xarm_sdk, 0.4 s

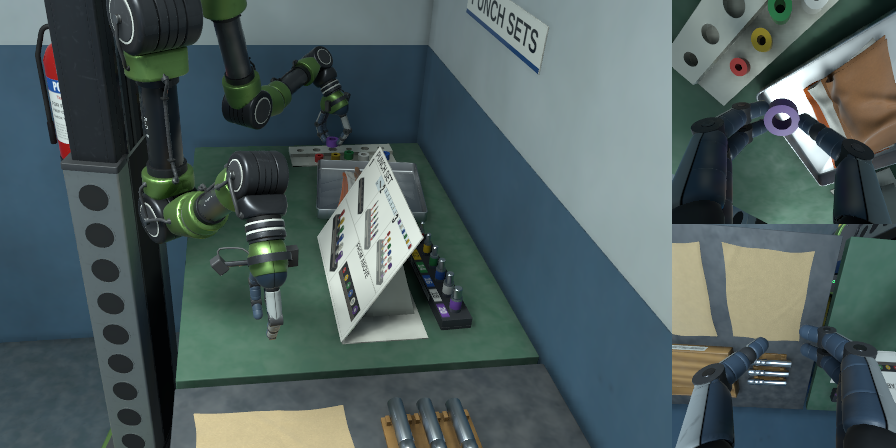R 307 -477 1098, 0 0 -100, -37 93 0, 34, tips 0 -26 146, 12 25 147, -12 25 147. L 326 583 938, 0 0 -100, 86 -50 0, 29, tips 0 23 145, 12 -24 146, -12 -23 146. Base. Camera 453 -1310 1798, -5 85 -52, 100 8 4
right.set_servo_cartesian([306.9, -477.2, 1098.3, -179.9, -0.2, -158.2])
right.set_gripper_position(229)
right.move_thumb(0.0, -26.0, 145.5)
right.move_index(11.5, 25.0, 146.6)
right.move_middle(-11.5, 25.3, 146.5)
left.set_servo_cartesian([326.3, 582.6, 938.3, 179.9, 0.2, 59.8])
left.set_gripper_position(199)
left.move_thumb(0.0, 22.7, 144.6)
left.move_index(11.5, -24.3, 146.2)
left.move_middle(-11.5, -23.5, 146.4)
base.move(0.0, 0.0, 0.0)

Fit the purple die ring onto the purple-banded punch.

right.set_servo_cartesian([306.7, -477.2, 1098.4, -179.9, -0.2, -158.2])
right.set_gripper_position(231)
right.move_thumb(0.0, -26.2, 145.8)
right.move_index(11.5, 25.3, 146.8)
right.move_middle(-11.5, 25.6, 146.7)
left.set_servo_cartesian([391.7, 543.4, 951.3, 179.8, 0.1, 52.0])
left.set_gripper_position(98)
left.move_thumb(0.0, 11.4, 140.8)
left.move_index(11.5, -15.0, 143.6)
left.move_middle(-11.5, -12.5, 143.5)
base.move(-0.1, 0.1, 0.0)
